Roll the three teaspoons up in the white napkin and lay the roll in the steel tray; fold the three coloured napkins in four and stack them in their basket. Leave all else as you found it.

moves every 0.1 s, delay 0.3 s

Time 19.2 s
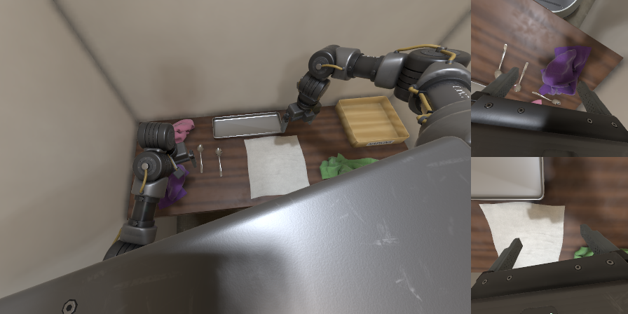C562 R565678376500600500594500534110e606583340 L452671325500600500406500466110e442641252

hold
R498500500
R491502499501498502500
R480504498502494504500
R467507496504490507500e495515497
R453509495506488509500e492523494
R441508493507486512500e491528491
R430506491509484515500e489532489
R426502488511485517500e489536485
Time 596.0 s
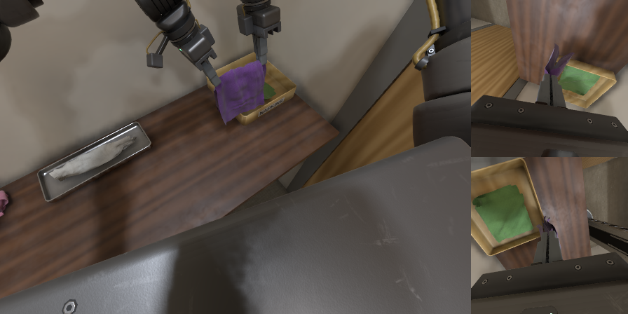C562 R521600372518597481551474418002e556510345 L491600354541591498450525583002e423535312

L498500499 B500500472
R497500499 L497500499 B500500487
R497500499 L497500499
hold
hold
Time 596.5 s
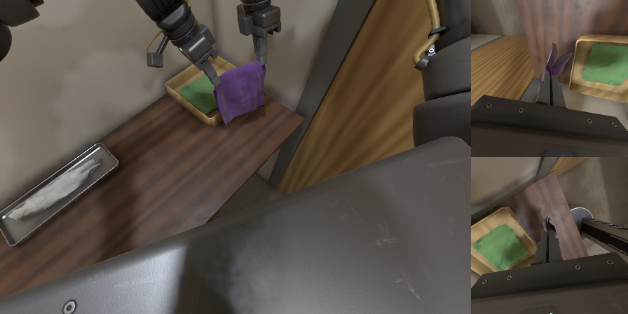C562 R521600372518597481551475418002e553510347 L491600354541591498450525583002e421535310

hold
hold
hold
hold
hold
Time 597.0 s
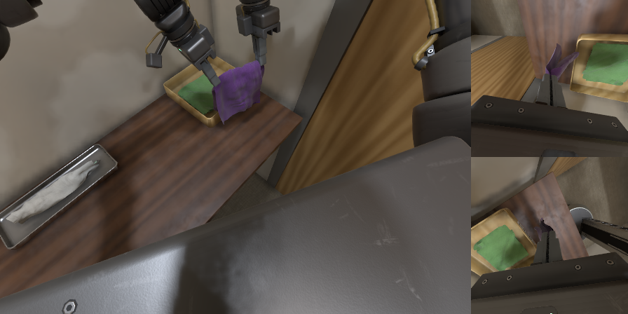C562 R521600372518597481551474418002e553510347 L491600354541591498450525583002e421535310

hold
hold
hold
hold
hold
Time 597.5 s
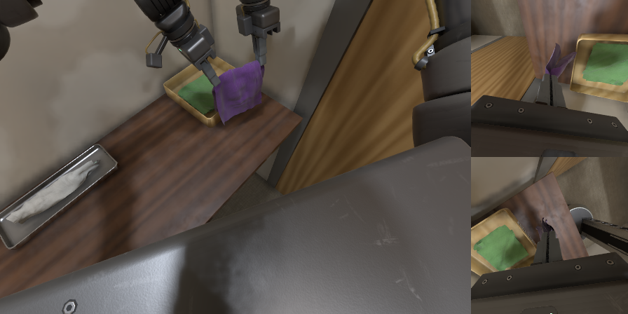C562 R521600372518597481551474418002e553510347 L491600354541591498450525583002e421535310

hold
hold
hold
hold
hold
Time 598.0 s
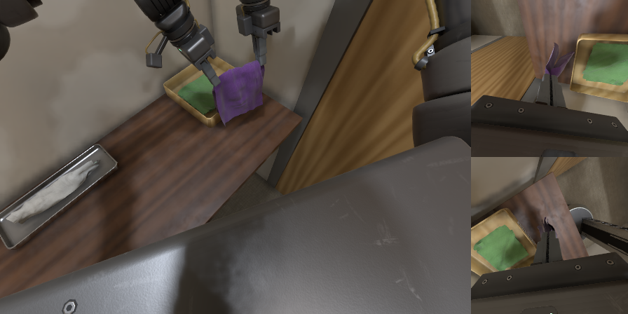C562 R521600372518597481551474418002e553510347 L491600354541591498450525583002e421535310

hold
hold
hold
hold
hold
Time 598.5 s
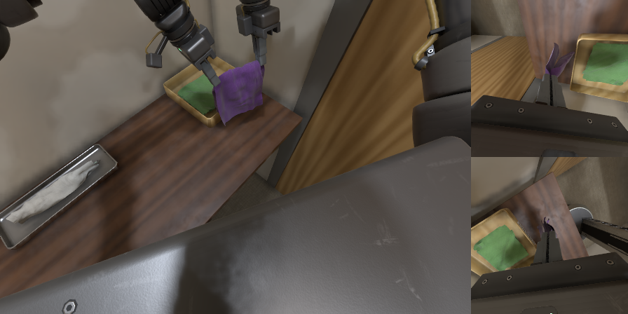C562 R521600372518597481551474418002e553510347 L491600354541591498450525583002e421535310

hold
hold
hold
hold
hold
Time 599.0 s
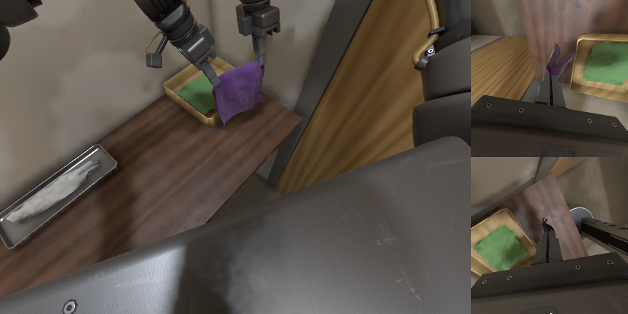C562 R521600372518597481551474418002e553510347 L491600354541591498450525583002e421535310

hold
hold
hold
R500500503500498500500 L503500500500498500500
R501500507500495499500 L507500500499495499500
R502500510499493499500 L511500500499493499500
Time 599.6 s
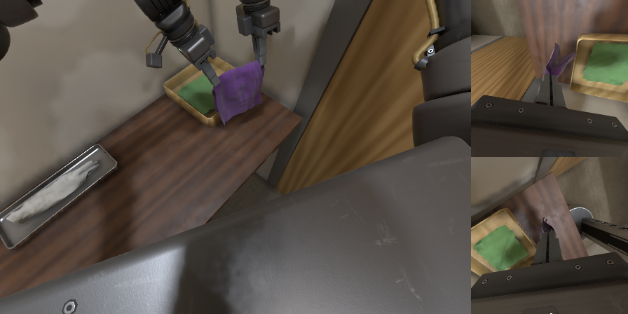C562 R521600372518597481551474418002e553510347 L491600354541591498450525583002e421535310

R503500512499491499500 L512500500499491499500
R503501512499490499500 L513501500499490499500
R503501510500489499500 L512501500499489498500
R503501508500489498500 L510502500499489498500
R503502507500490498500 L508503501499489499500
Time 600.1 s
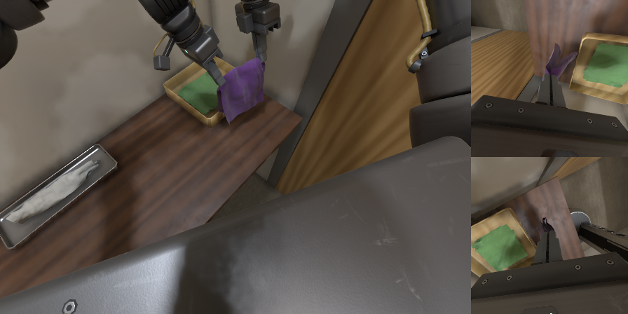C562 R522600377522596482559473424002e547511346 L495600354542591501441527576002e422537310

R503507504499493499500 L507507501498493499500
R504513502499495499500 L506512500498496499500
R504518500499498499500 L504517500498498500500
R503520500499499499500 L502520500
R499520501 L499521501499500500500
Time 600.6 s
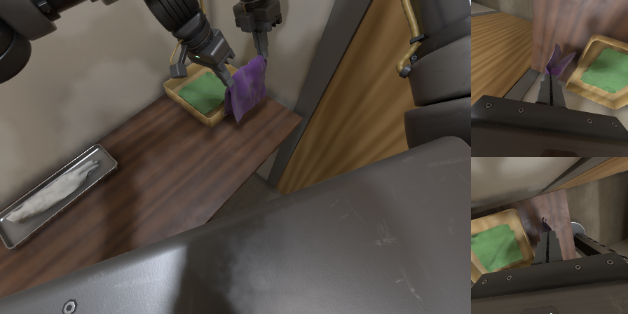C562 R523602380526595485570471435002e544512346 L500602355544590505430530565002e423541311

R496519503 L496520503499500501500
R493518506501500501500 L493518506
R491517508 L491517508500501502500
R490516509502500502500 L490516509501501502500
R489516510502500502500 L489516510501500503500
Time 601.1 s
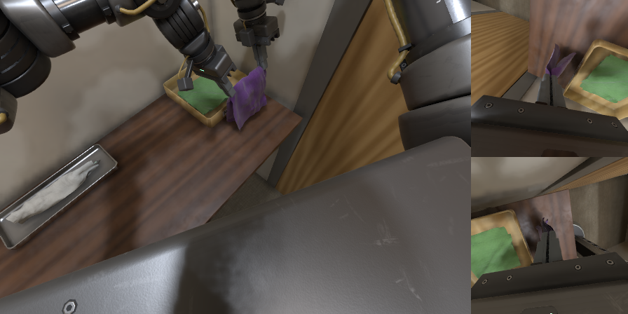C562 R523613382527595485571469436002e541519349 L499613356543590504429531564002e424547312

R488514511502500502500 L487514511502500503500
R487514511503500502500 L487513511502500504500
R486513511503500503500 L486513511502500504500
R486512512503500503500 L487512512502500504500
R486512512503499503500 L487512512502500503500
